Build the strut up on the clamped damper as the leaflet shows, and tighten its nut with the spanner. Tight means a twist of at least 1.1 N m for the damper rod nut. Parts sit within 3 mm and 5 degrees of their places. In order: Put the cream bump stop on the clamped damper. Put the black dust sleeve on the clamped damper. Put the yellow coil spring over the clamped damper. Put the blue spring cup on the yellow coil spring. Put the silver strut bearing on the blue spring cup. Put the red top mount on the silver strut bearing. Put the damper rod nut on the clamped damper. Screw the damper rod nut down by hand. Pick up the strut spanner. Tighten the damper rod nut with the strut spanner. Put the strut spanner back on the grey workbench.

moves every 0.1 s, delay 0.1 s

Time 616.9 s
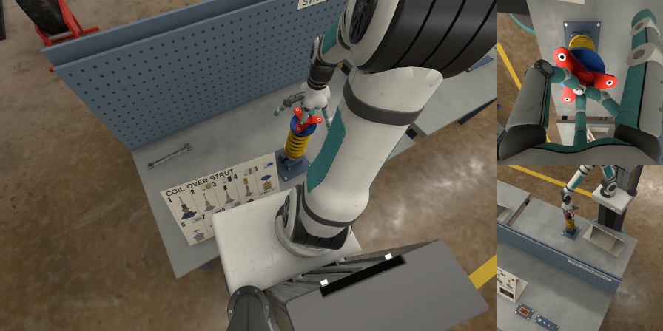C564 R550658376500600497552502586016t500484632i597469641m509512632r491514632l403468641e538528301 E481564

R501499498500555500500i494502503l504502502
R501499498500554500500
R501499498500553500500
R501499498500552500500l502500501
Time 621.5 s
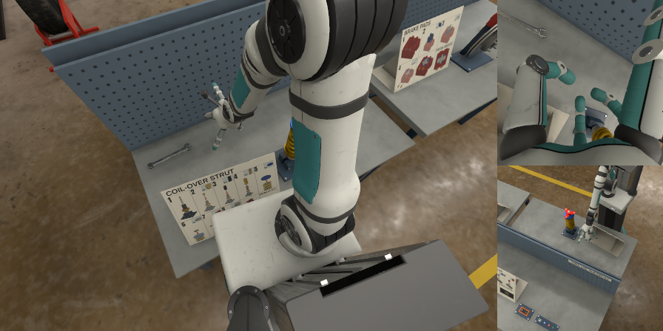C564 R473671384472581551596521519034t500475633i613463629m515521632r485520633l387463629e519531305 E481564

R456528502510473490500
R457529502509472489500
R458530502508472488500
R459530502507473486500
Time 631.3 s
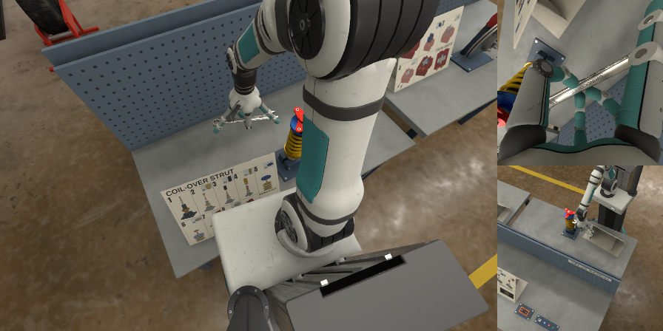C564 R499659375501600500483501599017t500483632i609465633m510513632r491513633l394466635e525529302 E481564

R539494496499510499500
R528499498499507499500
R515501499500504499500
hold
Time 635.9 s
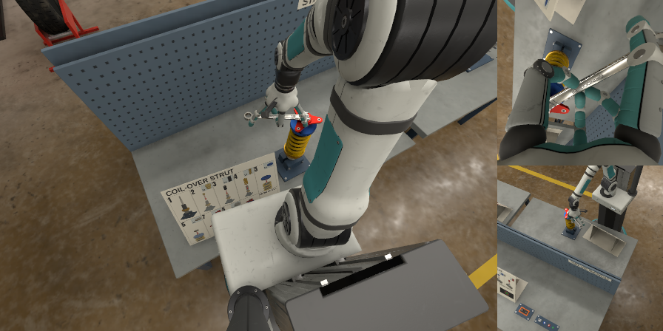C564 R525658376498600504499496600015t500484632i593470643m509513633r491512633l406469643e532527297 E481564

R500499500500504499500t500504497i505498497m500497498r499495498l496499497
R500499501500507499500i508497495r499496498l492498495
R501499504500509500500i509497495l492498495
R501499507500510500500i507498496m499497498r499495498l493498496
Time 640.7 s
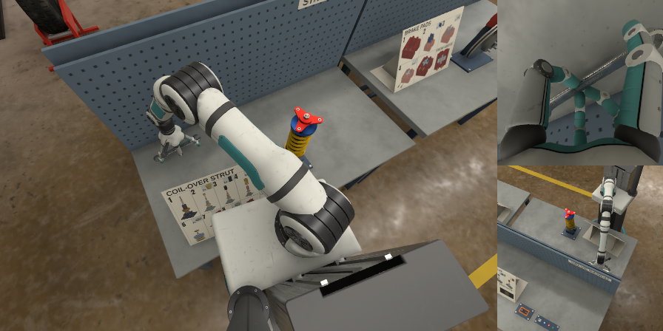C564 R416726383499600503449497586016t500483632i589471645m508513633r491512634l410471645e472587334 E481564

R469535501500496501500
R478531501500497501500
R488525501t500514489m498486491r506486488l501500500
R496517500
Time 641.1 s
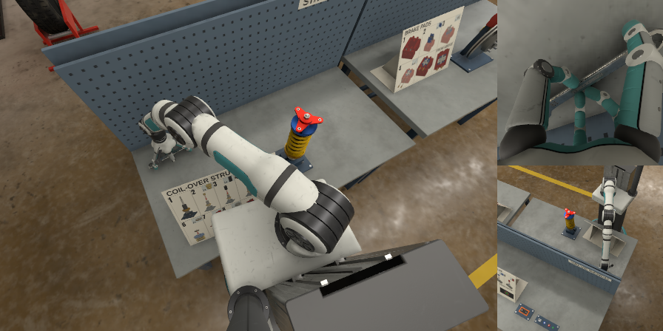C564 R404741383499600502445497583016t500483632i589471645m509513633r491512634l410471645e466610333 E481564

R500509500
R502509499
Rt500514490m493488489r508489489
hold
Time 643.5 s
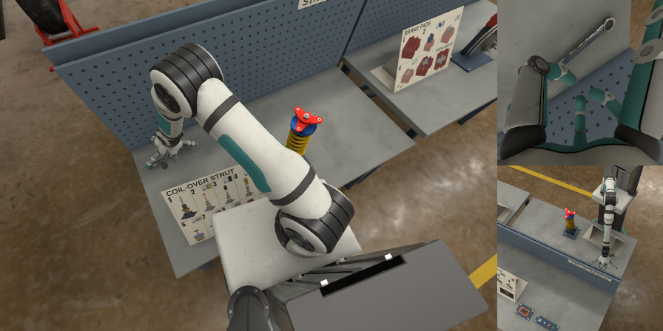C564 R410714378463588530453454576030t500477632i613463629m513519633r487519632l387463629e474572327 E481564

hold
hold
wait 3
R501498500
hold
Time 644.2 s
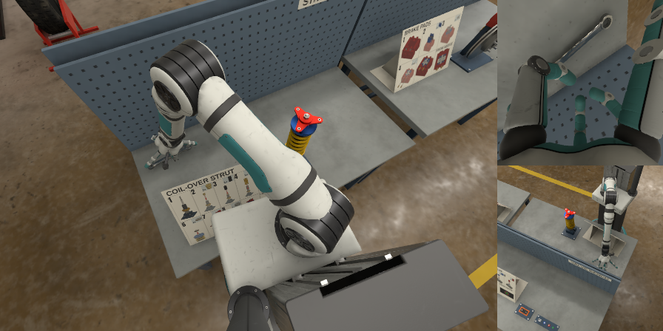C564 R411713377462587531454453575030t500477632i613463629m513519633r487519632l387463629e474570326 E481564

hold
R502499500
hold
hold
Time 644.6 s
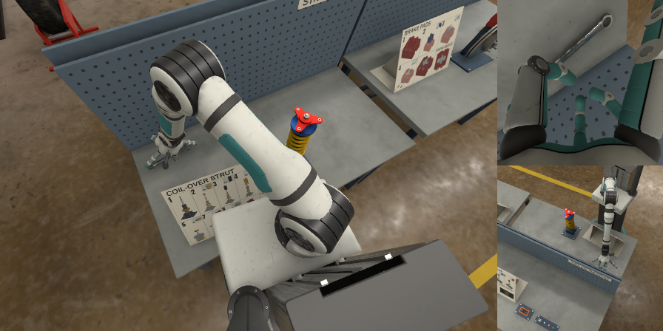C564 R411713377462587531454453575030t500477632i613463629m513519633r487519632l387463629e475570326 E481564

hold
hold
hold
hold
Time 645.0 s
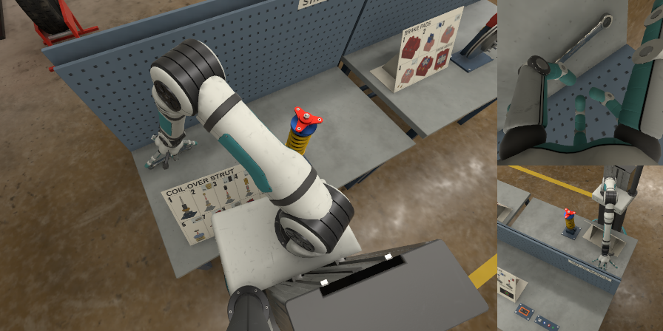C564 R411713377462587531454453575030t500477632i613463629m513519633r487519632l387463629e475570326 E481564

done
